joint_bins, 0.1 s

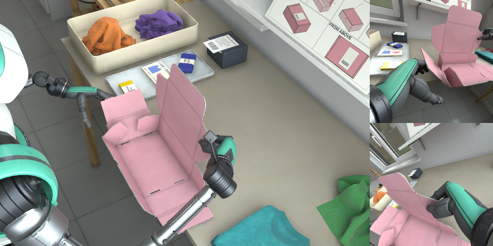R joints 31 23 -2 97 74 -71 28, 567 -127 944, -12 88 -46, 99 11 -5, 0, tips 15 38 123, 18 51 125, 5 50 124, -12 48 121, -27 52 109. L joints -31 40 18 130 84 -36 6, 390 209 838, 15 -74 -65, -98 -3 -18, 85, tips 15 3 125, 21 -97 125, 4 -97 125, -12 -98 121, -28 -98 106. Torso joints 219. Base. Camera 80 -850 1871, 36 61 -70, 87 -50 1

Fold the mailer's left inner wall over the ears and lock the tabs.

128 128 128 128 128 128 128 2 128 128 128 128 128 128 128 128 128 128 128 128 128 128 128 128 128 128 128 128 128 128 229 128 128 128 128 128 128 128 128 128 128 128 128 128 128 128 128 128 128 128
